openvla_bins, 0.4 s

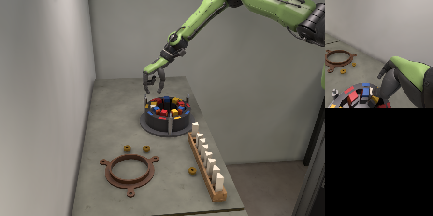R -36 -72 1245, 0 96 28, -98 6 -21, 17, tips 15 25 124, 15 69 125, 6 43 74, -10 40 66. Base. Camera 725, 2 -86 -50

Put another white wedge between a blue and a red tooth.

141 143 124 127 129 127 53 128 127 128 128 129 128 128 128 128 128 128 128 128 128 128
